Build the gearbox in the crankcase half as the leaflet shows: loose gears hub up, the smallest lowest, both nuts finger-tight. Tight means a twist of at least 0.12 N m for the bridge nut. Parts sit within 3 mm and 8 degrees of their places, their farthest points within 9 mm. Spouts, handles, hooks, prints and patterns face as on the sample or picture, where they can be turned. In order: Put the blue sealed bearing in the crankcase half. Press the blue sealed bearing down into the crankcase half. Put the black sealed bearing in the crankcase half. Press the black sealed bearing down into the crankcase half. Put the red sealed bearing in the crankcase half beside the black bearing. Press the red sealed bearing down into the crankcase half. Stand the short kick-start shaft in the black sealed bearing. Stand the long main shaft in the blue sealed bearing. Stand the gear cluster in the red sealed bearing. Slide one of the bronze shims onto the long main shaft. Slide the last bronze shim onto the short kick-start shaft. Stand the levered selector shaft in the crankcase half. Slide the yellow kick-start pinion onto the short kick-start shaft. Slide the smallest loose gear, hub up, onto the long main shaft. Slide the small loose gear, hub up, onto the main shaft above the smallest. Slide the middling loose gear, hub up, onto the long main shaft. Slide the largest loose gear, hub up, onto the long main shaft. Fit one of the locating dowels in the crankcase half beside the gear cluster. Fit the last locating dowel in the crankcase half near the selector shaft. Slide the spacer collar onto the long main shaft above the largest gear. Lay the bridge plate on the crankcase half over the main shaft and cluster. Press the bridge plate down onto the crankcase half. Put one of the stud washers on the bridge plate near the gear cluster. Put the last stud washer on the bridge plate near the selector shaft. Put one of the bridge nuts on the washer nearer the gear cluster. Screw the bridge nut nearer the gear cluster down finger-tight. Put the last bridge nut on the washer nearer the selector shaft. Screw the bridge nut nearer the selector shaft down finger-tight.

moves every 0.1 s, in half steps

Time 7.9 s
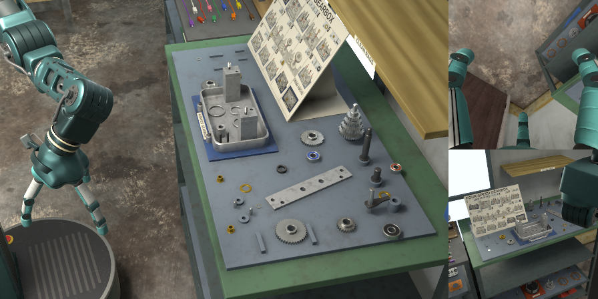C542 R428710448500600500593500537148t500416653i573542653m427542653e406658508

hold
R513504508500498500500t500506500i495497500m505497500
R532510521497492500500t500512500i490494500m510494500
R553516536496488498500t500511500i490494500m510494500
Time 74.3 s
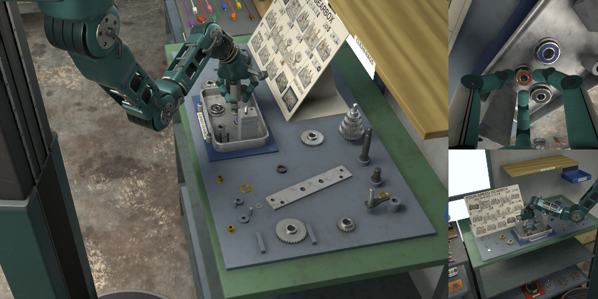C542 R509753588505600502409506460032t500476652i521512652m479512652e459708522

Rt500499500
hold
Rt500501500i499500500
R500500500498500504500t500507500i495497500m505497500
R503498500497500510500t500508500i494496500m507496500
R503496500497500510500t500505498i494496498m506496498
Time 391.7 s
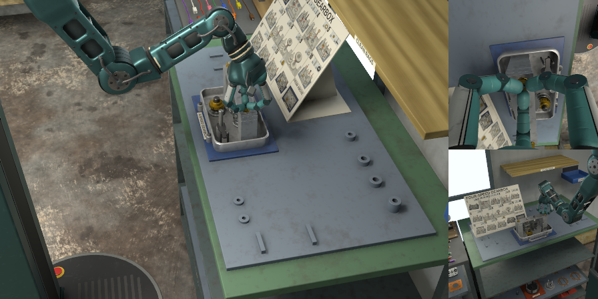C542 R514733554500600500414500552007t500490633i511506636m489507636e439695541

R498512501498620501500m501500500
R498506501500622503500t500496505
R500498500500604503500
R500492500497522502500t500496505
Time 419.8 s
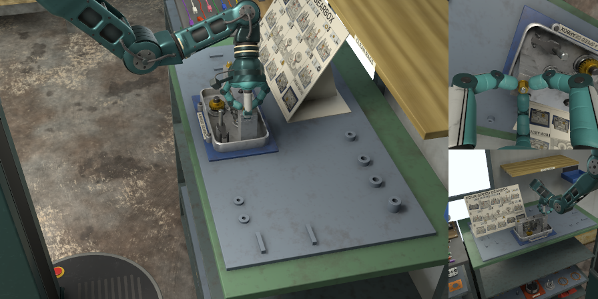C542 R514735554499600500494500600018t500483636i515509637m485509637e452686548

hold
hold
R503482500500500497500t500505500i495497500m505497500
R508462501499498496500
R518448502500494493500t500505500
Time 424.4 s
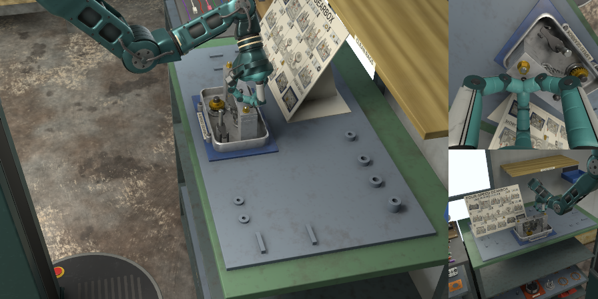C542 R518732559500600500461500592000t500493636i506504637m493504637e451686549

Rt500506496i491495493m509495493
R504498505500498500500i490494493m510494493
R507492520500494500500t500504497i493496495m507496495
R511488536500488500500t500501499i496498497m504498497
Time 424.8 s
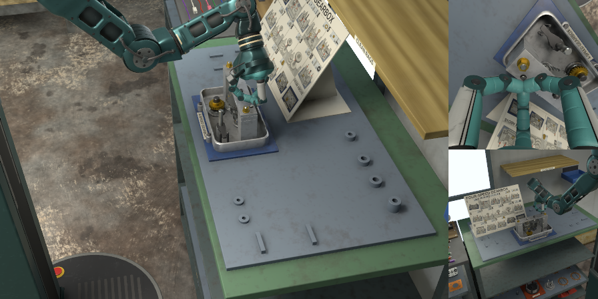C542 R519732560500600500459500591000t500493636i506503637m494504637e452686550

R518490556500480500500
R520496569500472500500
R518500573500468500500i496498497m504498497
R510502569500466500500
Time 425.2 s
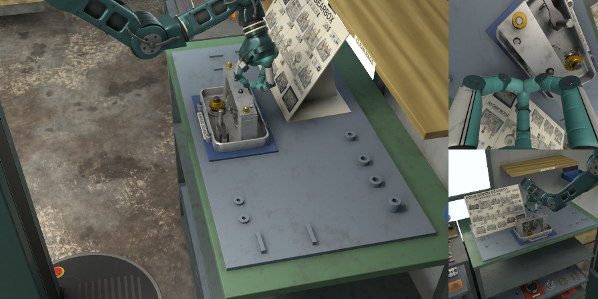C542 R523731574500600500442500581000t500492636i506504637m493504638e455680557

R498500566500466500500
R486500562502466499500i497498497
R475500560502466499500m503498497
R463500559500466500500
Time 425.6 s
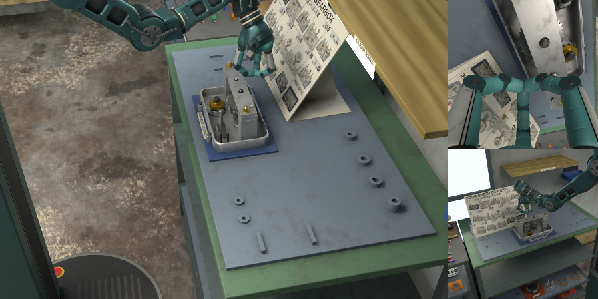C542 R520731588500600500423500563000t500492636i507504637m493504638e452680563

R457502556501470502500
R457502550503474500500
R465500540500482500500
R476500528500490500500
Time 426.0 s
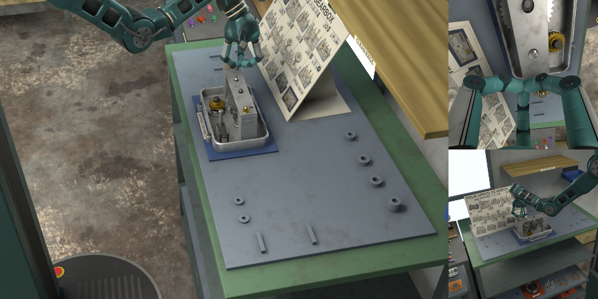C542 R511731600500600500412500547000t500492636i507504637m493504637e446683565

R488500514
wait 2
Rt500501499
hold
R499502498
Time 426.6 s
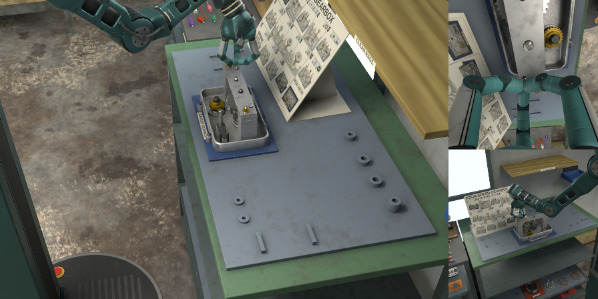C542 R510731601500600500411500546000t500492636i507504637m493504637e445683566

R497510500
R496516501
R498516501
R500516500
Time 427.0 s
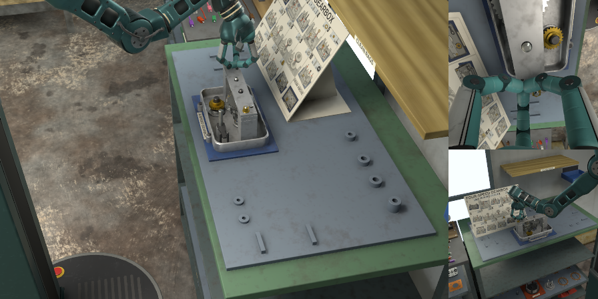C542 R509733601500600500411500546000t500492636i507504637m493504637e445684566

R499514498
R498512497
R496516498i497498498
R495520496
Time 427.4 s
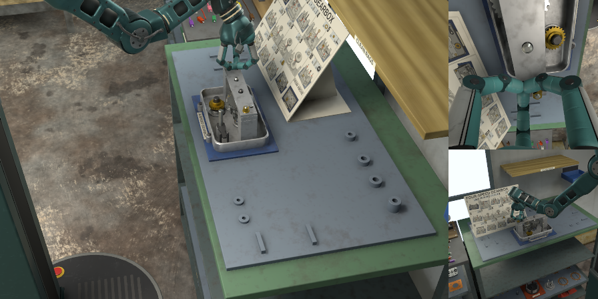C542 R509735602501600501411500546000t500492635i507504636m493504636e445684566

R494526495
R494530495t500502500i496498498m504498498
R493534493t500509495i486492490m514492490
R491536491t500516489i479488480m521488480
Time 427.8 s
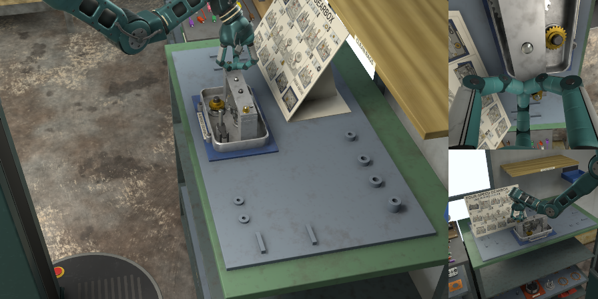C542 R509735602502600501411501545000t500493634i506504634m493504634e444684565

R491536491t500518487i476486477m524486477
R493530493m524486477
R498512497t500497503i501501502m499501502
R502494499t500502503i498499502m502499502
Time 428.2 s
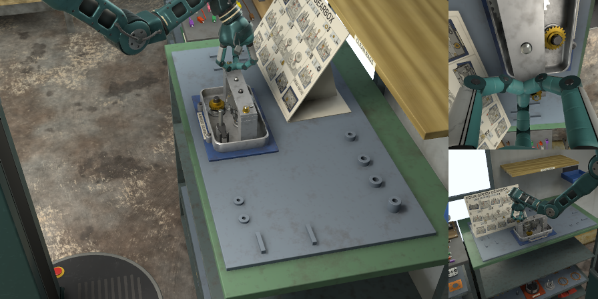C542 R509735601502600501411501545000t500494634i506503635m494504635e444684565

R503486500t500503498i493496495m507496495
R503484500t500511491i484491485m516491485
R499488498t500519483i475486472m525486472
Rt500518485i476486475m524486474
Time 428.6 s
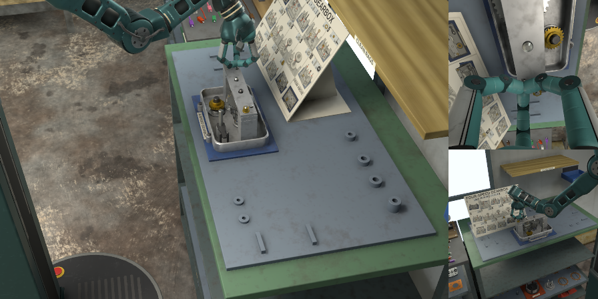C542 R509733601500600500411500546000t500493635i506503635m494504636e445684566

hold
hold
Rt500515487i479488478m521488478
Rt500512489i482490482m518490482
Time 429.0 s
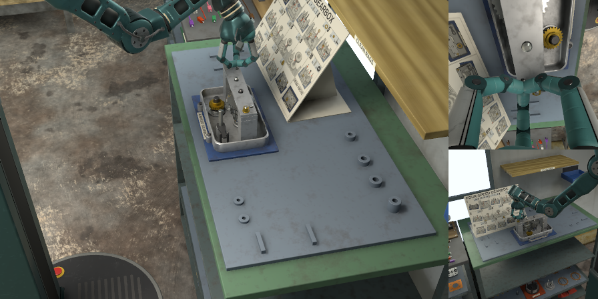C542 R509733601500600500411500546000t500494635i506503636m494503636e445684566

R497492500t500508492i487492486m513492486
R495482496t500496498i500500495m500500495
R490476493t500484502i513508500m487507500
R486472491t500481504i516509502m484509502
